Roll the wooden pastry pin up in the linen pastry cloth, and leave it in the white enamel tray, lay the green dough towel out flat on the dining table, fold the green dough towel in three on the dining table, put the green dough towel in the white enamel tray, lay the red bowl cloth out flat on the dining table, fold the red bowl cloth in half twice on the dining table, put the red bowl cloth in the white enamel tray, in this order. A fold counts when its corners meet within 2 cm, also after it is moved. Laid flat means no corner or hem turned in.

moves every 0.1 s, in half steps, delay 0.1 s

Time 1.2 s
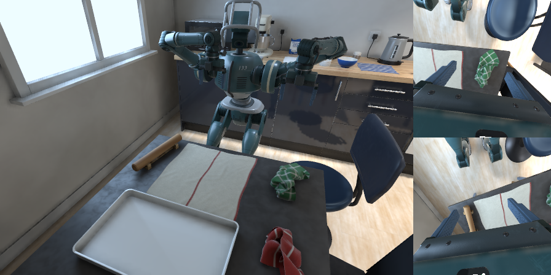C532 R504598530499600500588501453110e447555576 L593599481500600500588500452110e646554533

hold
B504502502
B515506506
B529512511
B543517515
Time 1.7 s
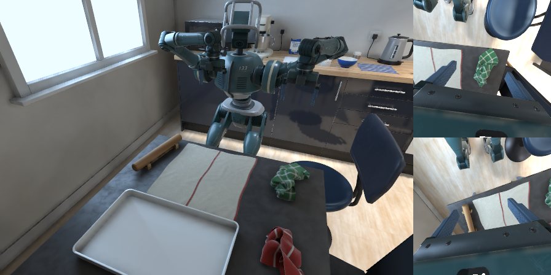C532 R505598526499600499589500454110e447555573 L594599478500600500588500453110e646554531

B552521519
B556523521
B554522520
B548520518
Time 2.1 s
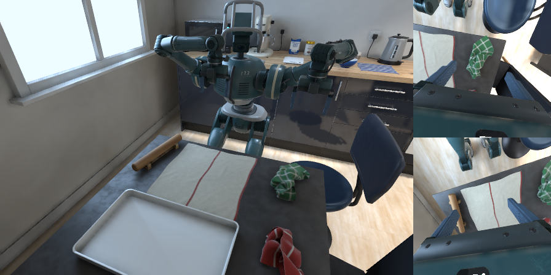C532 R507598500499600500591501459110e447555546 L598599457500600500591500458110e648554515

B538516515
B525510510
B511504504
hold
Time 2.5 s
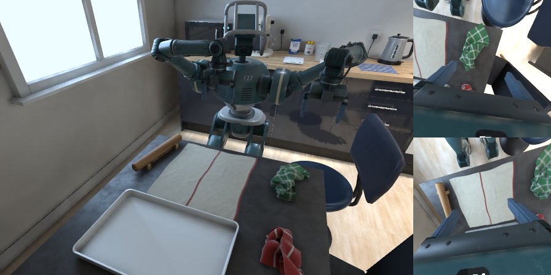C532 R510598482499600500593501462110e448555524 L603600443500600501592500462110e650554501

hold
hold
hold
hold
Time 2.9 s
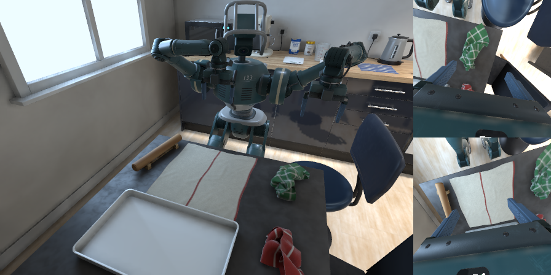C532 R509598483499600500593501462110e448555523 L602599444500600501592500462110e650554501

hold
R498502499500504500462 L505502491496498500460
R493504496500508500500 L510506481490498502460
R488506493500516500500 L521510464480498503460
R482508491498524499500 L530512448473498504460
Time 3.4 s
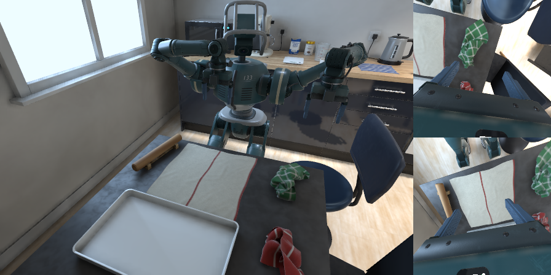C532 R508598482499600500591501459095e447555523 L604600441500600496593499462094e651555501

R475512487498532499500 L541514427462498503460
R469516486498540499500 L549514413452500501460
R464520483498548499500 L550510402444502499460
R461522484498552499500e482500517 L547504398440506498462
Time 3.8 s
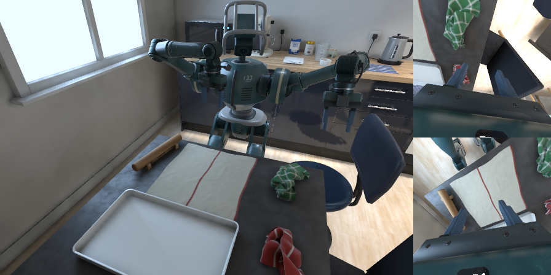C532 R504601480500600499580499441072e445556525 L611603428498596472593492464063e657564502

R457522484498552499500e481500519 L539498401441512496500
R457522486498552499500e482502517 L526492408440516493500e527578501
R457524486498552499500e482504517 L510484417441520491500e520564501
R457524486498552499500 L492478426442524490500e512540504
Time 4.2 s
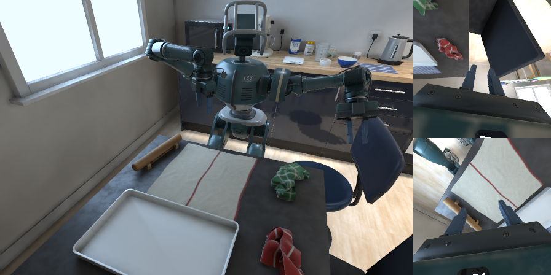C532 R494606477500600498548498413072e440556529 L619602405495573431589472464025e664579502

R456524488498552499500 L474472434440528489500e507526504
R457526491498552499500 L457470445441532487500e505518503
R458526494498552499500 L437466460442536485500
R457526495499552497500 L421464474444540482500
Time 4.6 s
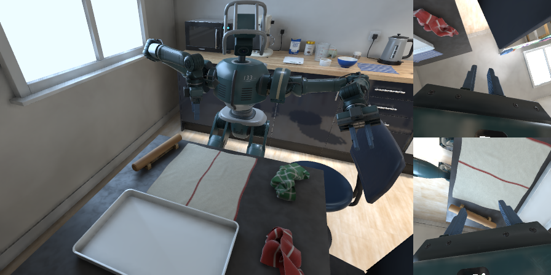C532 R486611474500600496512496401072e437557532 L613597392482540410578450462025e665586503

R457528495499552497500 L401462490444544482500
R457528495499552497500 L388462506444546482500
R458528498500552500500 L375464526443550479500
R457528500500550500500 L367468541444550477500
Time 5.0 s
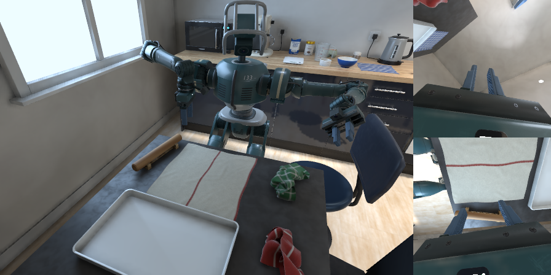C532 R477617473500600496474496403072e433559535 L592589391456507411558426466025e665594498

R465526502501542498500e490502515 L379474549451546481500
R471520503499536497500 L398484552459540483500
R474518502498532499500 L406488557461538484500
R474518502500532500500 L407494564464538483500
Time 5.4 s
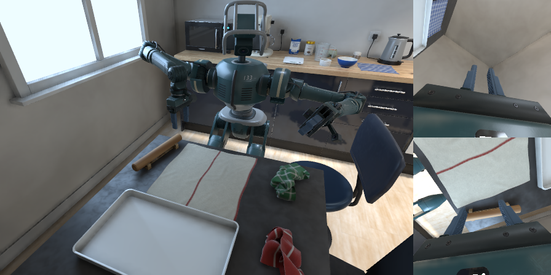C532 R470622474500600495447496416072e430560539 L568584402429488430537409479025e661604491

R474520502500532500500 L408500571464538483500
R473520504500532500500 L410504579462540482500
R469524506501538498500 L400516599456548477500
R464528508501546498500 L389528624447556472500
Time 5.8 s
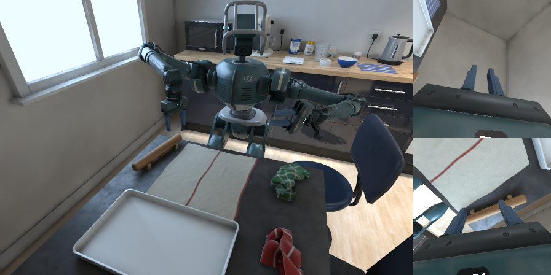C532 R464626474499600496428496430072e428561541 L548584417411482458521402497025e658604486

R461532509501550498500 L392548644441562466500
R460534511501550498500 L406564652440564464500
R462534512501550498500 L426580648439566461500
R463534514501548498500e479524518 L445596641438566458500
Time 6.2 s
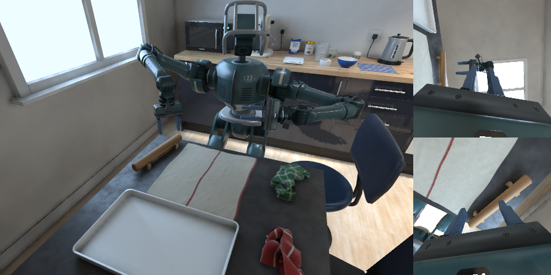C532 R456633476499600497408498460072e425564544 L527595448400498506505406534025e651603477

R464534517501548498500e479528518 L469610626435564456500
R464534517501550498500e476534519 L491618611434564454500e452470459
R466534518500550500500e479532518 L513622586435562452500e450464462
R467534519502550501500 L530624563432562448500
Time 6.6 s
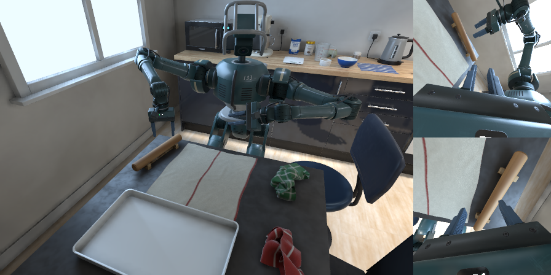C532 R449640479500600497400500495072e421569548 L522618473418539542503430572025e642600468

R468536522503548499500e482528520 L548620533432558446500
R468536522501548498500e482534522 L563612504431554443500
R470536523501548498500e483530523 L571594477433548444500
R475530521503544499500e487524520 L570570458437542448500
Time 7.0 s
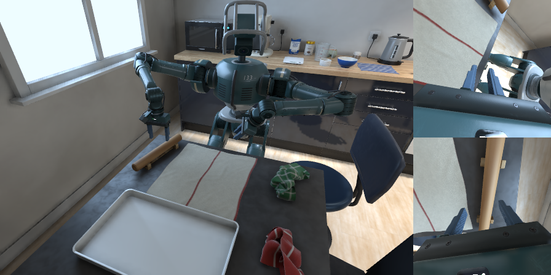C532 R442647483500600498405500530072e417576552 L533642478461584537518468593025e631592461

R479526518503536499500e488526518 L561546449445534455500
R483522516502528501500e490524515 L551528450454526462500
R487516511500520500500 L537514461467518473500
R494508508500512500500 L523504474480512482500
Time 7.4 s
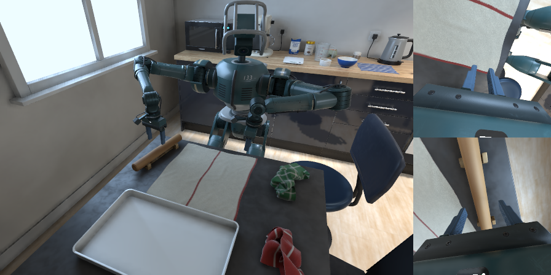C532 R438653487500600500415500553072e414581556 L545651468494600507535496594025e623584459

R498504504500506500500 L510500485489506492500
L503500495
hold
R500500500
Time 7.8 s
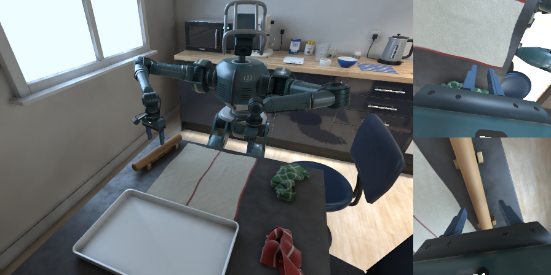C532 R437653488500600500417500556072e414582557 L547651466500600499538501592025e621582458

hold
hold
hold
L499502502
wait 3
R501508498
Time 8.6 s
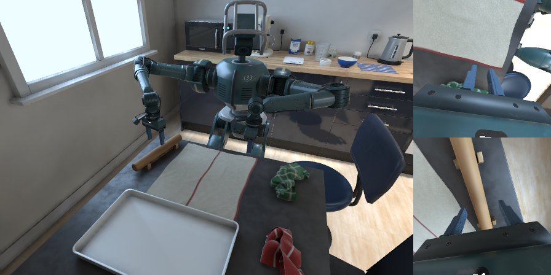C532 R437653488500600500417500556072e414582557 L547652466500600500538500592025e621583458

R502518496
R503534495
R504546493
R505552491500498500500
